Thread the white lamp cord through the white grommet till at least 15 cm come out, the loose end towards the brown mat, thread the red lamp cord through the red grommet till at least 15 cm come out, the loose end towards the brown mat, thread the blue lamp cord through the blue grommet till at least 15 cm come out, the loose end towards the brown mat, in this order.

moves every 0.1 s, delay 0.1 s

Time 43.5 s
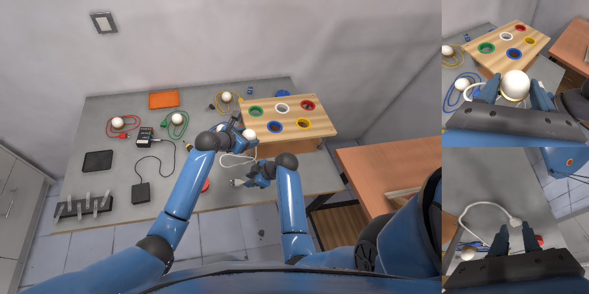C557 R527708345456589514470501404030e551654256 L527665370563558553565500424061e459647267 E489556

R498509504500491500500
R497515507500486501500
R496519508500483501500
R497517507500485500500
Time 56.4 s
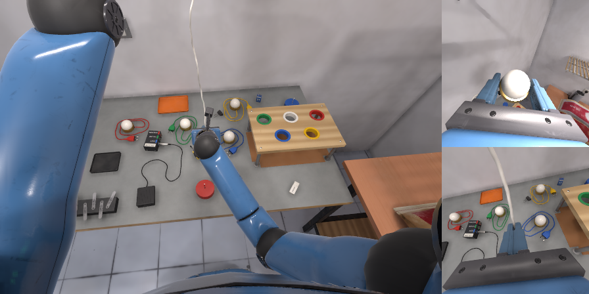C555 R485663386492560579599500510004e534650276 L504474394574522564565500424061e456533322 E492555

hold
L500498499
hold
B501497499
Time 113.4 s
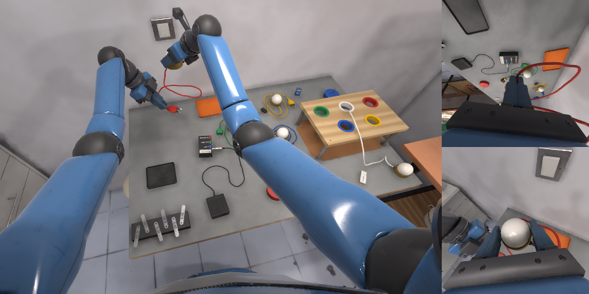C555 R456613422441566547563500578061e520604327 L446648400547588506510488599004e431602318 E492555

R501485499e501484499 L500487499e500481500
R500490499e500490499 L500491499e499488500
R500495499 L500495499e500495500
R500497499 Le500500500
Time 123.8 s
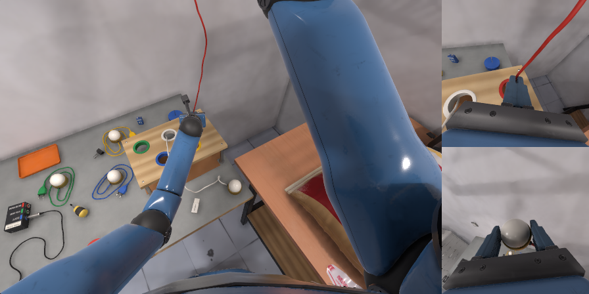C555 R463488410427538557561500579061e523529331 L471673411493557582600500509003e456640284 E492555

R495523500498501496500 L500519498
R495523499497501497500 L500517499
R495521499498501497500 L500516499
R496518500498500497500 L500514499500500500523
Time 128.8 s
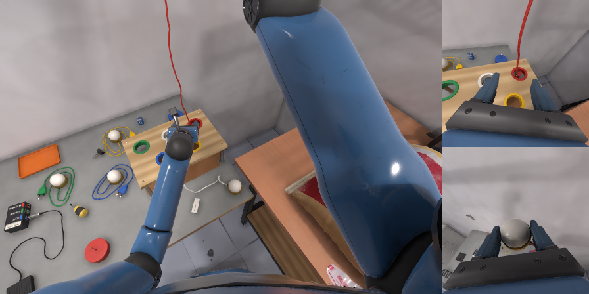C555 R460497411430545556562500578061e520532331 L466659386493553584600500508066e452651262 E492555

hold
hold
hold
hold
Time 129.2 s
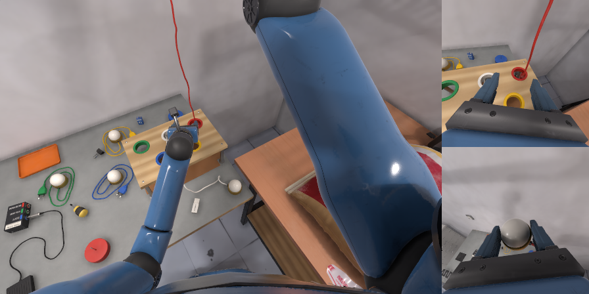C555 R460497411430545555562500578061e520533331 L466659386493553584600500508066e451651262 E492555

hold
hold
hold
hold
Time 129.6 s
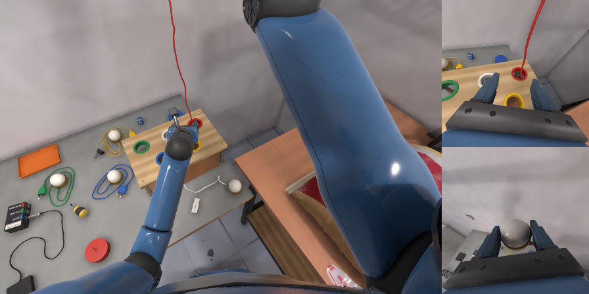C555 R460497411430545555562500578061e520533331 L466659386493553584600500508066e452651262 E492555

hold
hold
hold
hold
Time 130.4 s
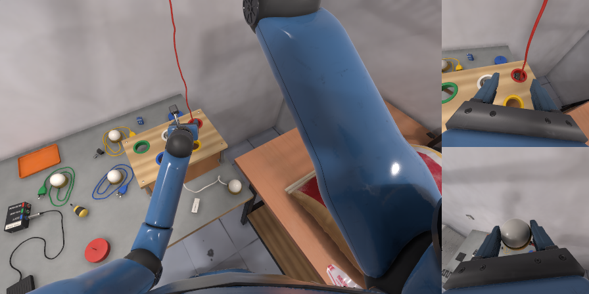C555 R460497411430545556562500578061e520533331 L467657390493553584600500508061e453649268 E492555

L504485533
L504485532500500500460
L503487524500500500460
L502491514500500500460
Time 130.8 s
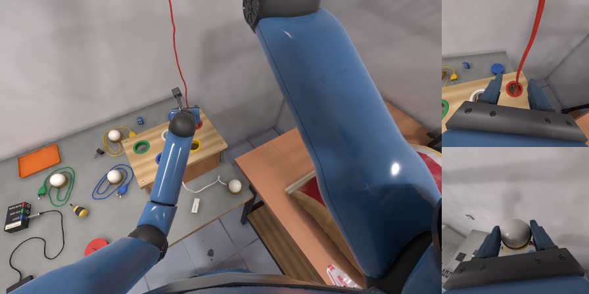C555 R460498411430545556562500578061e520533331 L468651404493553584600500509039e455643281 E492555

L501495506500500500468
hold
hold
R500499499 L501501499
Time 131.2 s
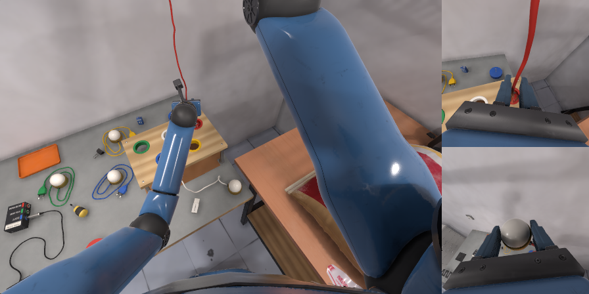C555 R460497411430545555562500578061e520533331 L468649407492553584600500509018e456642283 E492555

R500507499500500499500 L501508501
R501516499499500499500 L501517502
R500526500498500499500 L500527505
R500533500498500498500 L500533507
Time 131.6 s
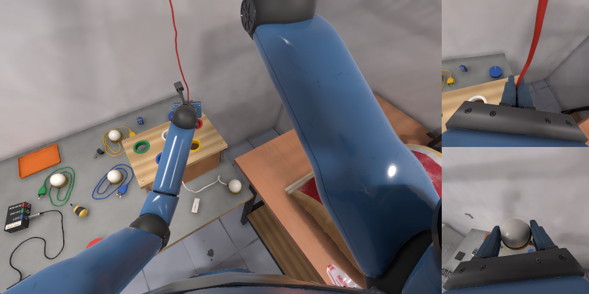C555 R460502411431547555562500578061e519540333 L469655408493553584600500509008e455642283 E492555

R499537500498500497500 L501536507
R499537500498500497500 L501536506
R500536499498500497500 L501535506
R500534498498500497500 L501534505
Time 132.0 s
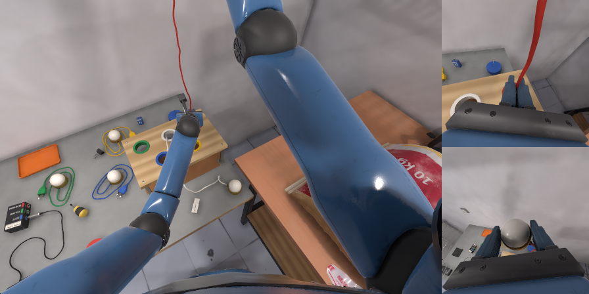C555 R460519412433551554563500578061e517555335 L469671411492553584600500509008e456641284 E492555

R500528498498500498500 L501528504
R500520498 L500520503500500500518
R500510499500500499500 L500510502
hold
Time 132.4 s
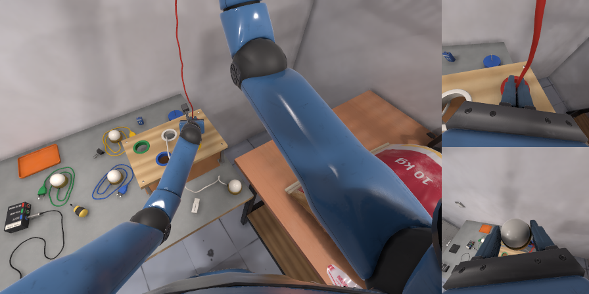C555 R460531411434554552563500578061e517563336 L469682414492553584600500509009e456639287 E492555

hold
L500498497501500500540
L501498491
R501498498 L502497484
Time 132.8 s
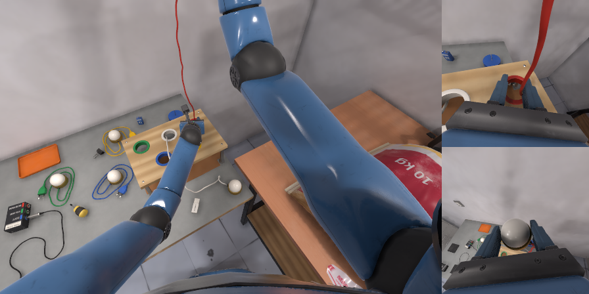C555 R460531412435555553563500578061e517563336 L469682413492553585600500509047e456640285 E492555

L503494473
L504489464
L503476470
L502461482500500500500
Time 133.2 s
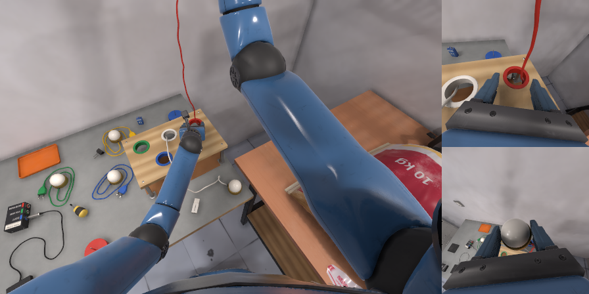C555 R460531411435555552563500578061e517563335 L470680403493553585600500509066e455646275 E492555

L501453493
L500451500
L500452503
L500457503
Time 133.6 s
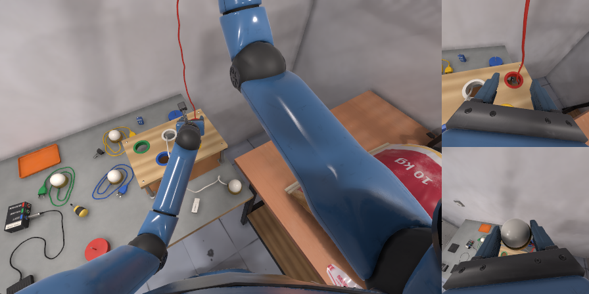C555 R460531411435555553563500578061e517563336 L471659399493553585600500509066e455646274 E492555

L500467501
L500478500
L500489499
L500496499
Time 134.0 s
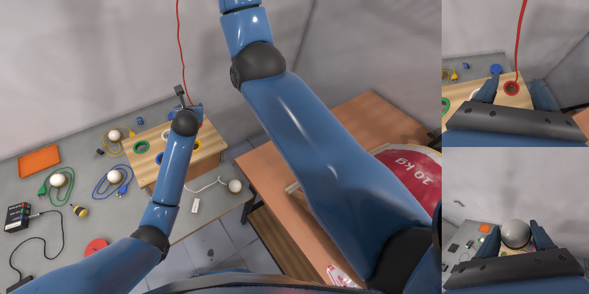C555 R460531411435555553563500578061e517563336 L471646399493553585600500509066e456645277 E492555

hold
hold
L499499508500500500494
L497498517
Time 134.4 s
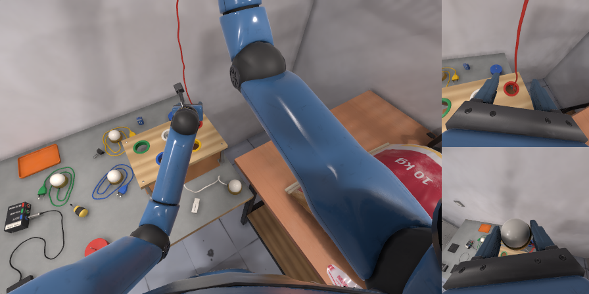C555 R460531411435555553563500578061e517563336 L470646401493553585600500509066e456644278 E492555

L495496528
L494496535500500500460
L495496531500500500460
L496497521500500500460
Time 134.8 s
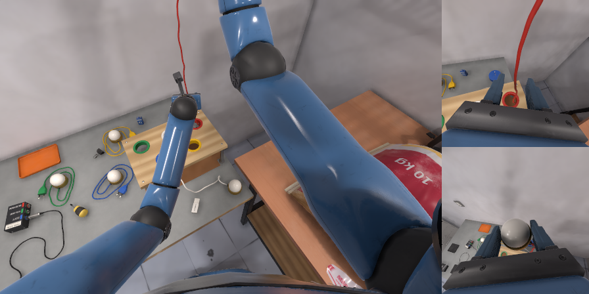C555 R460531411435555553563500578061e517563336 L468645414492553584600500509031e456637289 E492555

L498498510500500500469
hold
L500498498
R500499498 L500500498
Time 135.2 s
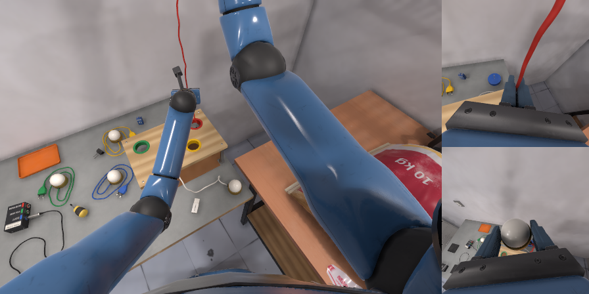C555 R460531411435555553563500578061e517563336 L468645417493553584600500509008e456636292 E492555

R500506499 L500507499
R500514499 L501515500
R500523500 L501524500
R500529500 L501530499
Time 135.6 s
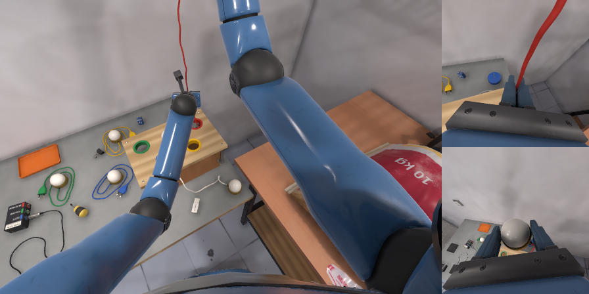C555 R460537411435554553563500578061e517569336 L468651417492553584600500509008e456636290 E492555

R501532499 L501533499
R501532498 L501534498
R500532498 L502534498
R500532498 L502533499
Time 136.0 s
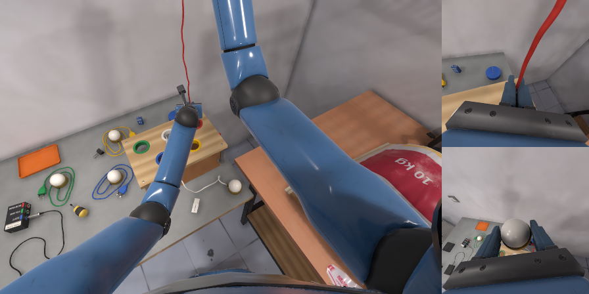C555 R460550411435554553563500578061e517579335 L468665417492553584600500509008e456638289 E492555

R500532498 L501532499
R500531499 L501532499
R500525499 L501526499
R501517499 L501518499
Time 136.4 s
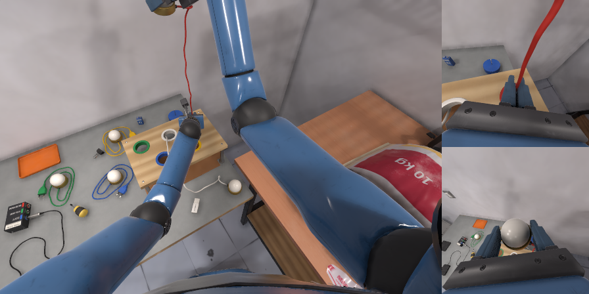C555 R460565411435555553563500578061e518591332 L469679417493553584600500509008e456637289 E492555

R501508498 L500509498
L500502498
hold
hold
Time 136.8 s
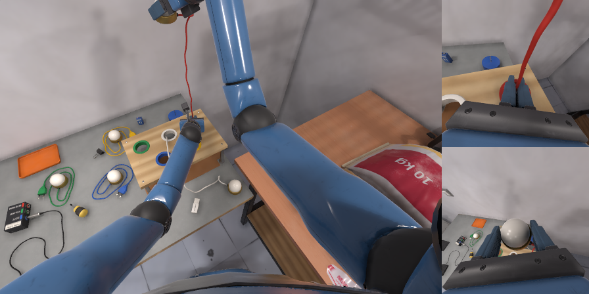C555 R460568411435554553563500578061e519595331 L469683416493553584600500509008e456637290 E492555

R500498499
hold
hold
hold
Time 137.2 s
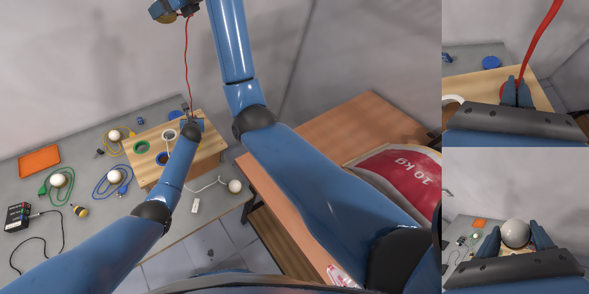C555 R460568411435555553563500578061e519595331 L469683416493553584600500509008e456637290 E492555

hold
L499499499501500500518
L499499498
L500498491
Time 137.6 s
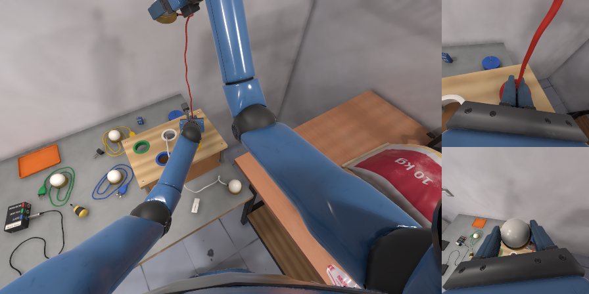C555 R460568411435555553563500578061e519595331 L469683416493553585600500509008e456637290 E492555

R501499500 L501496481
R507502502500501500500 L502493467
R515506504501503501500 L501488456500499500500
R526513508502505501500 L495478452499498500500
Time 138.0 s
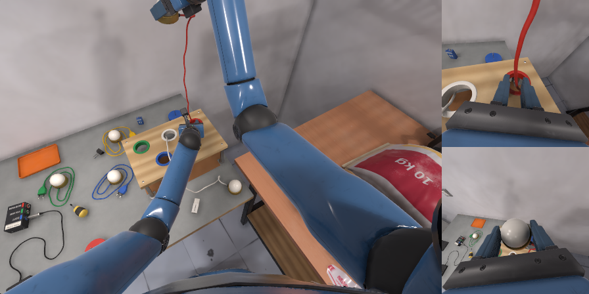C555 R462570412435555553563500577061e520596330 L469681406492553585600500509026e455643280 E492555

R536520513502507501500 L488469453499496500500
R544525517501508501500 L482467455499496500500
R547527519501509500500 L477471456499496500488
R547528519500509500500 L470484456
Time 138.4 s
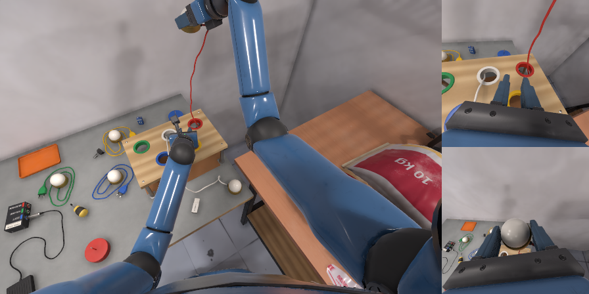C555 R478579419441553561571499570061e527604330 L463668386489554583599500514026e451651262 E492555

R546530517500509500500 L463498456
R544533514499509499500 L460506456
R541537510498509499500 L463510458
R535543504498507499500 L476525472
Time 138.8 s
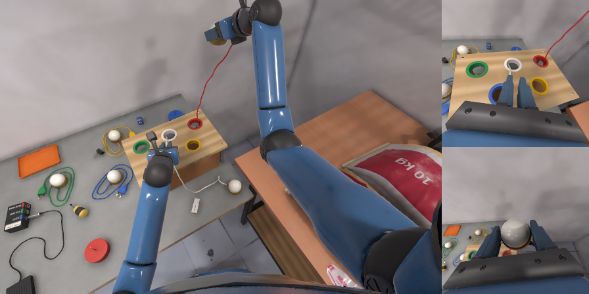C555 R500596427451554568581500558061e539615326 L446668364488554583599500515014e445655238 E492555

R530548499497506499500 L491538488
R527551496496505499500 L499535498
R524552495495505499500 L502524501
R522552494495505499500 L508512505
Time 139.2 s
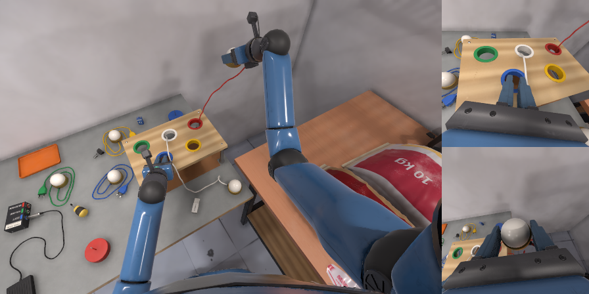C555 R512619426458559569586502551061e544626318 L443682361487554583599500515014e444655233 E492555

R520553491495504499500 L515503508
R515552485495503499500 L521499512
R508551480496502498500 L526499515
R496547474497500498500 L528499517
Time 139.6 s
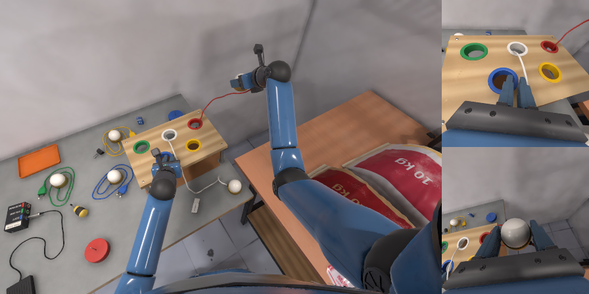C555 R518639422462564567588504547061e547633311 L451683366487554583599500515014e445655237 E492555

R485544469498498499500 L528499516
R477539465499496499500 L523499513
R472535463499494499500 L517499509
R468530462500493499500 L508494500
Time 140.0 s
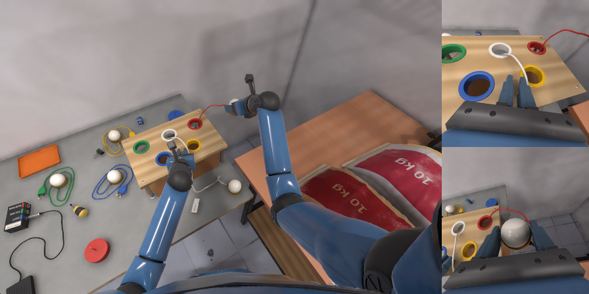C555 R509661406460567563586503552061e545645293 L462683373487554583599500515014e448654247 E492555

R464525463501493499500 L500487489
R462517466501493499500 L495478478
R464511470501492500500 L492470472
R473507477501494500500 L489465471
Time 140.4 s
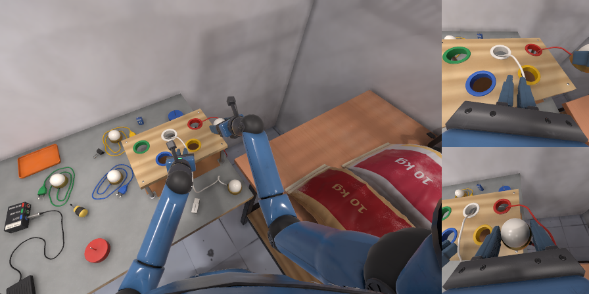C555 R494670392454567559579501561061e543649282 L461674365487554583599500515014e446655241 E492555

R482504485501496500500 L488465474
R492501493 L491473481
L494483488
R500499500 L497492494
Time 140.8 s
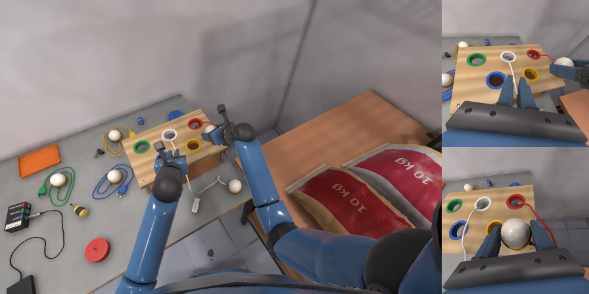C555 R489671388452566558577500564061e542650280 L457663357487554583599500515014e444655234 E492555

R500499500
hold
hold
hold
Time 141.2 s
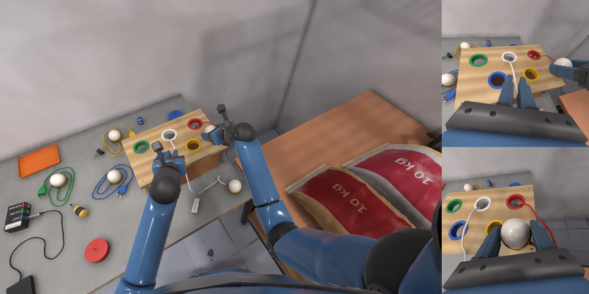C555 R489671388452566558577501564061e542650280 L457662356487554583599500515014e444655234 E492555

hold
hold
hold
hold
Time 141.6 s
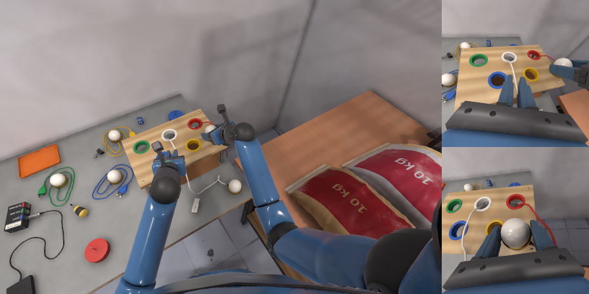C555 R489671388452566558577501564061e542650280 L457662356487554583599500515014e444655234 E492555

hold
hold
hold
hold
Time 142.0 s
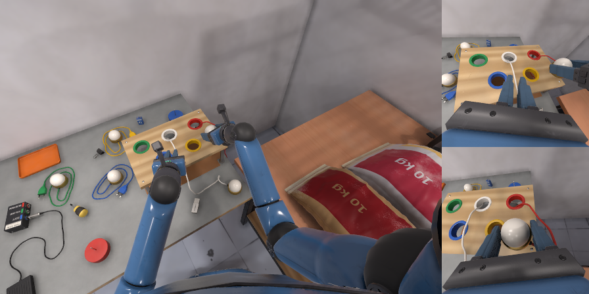C555 R489671388452566558577500564061e542650280 L457662356487554583599500515014e444655234 E492555

hold
hold
hold
hold
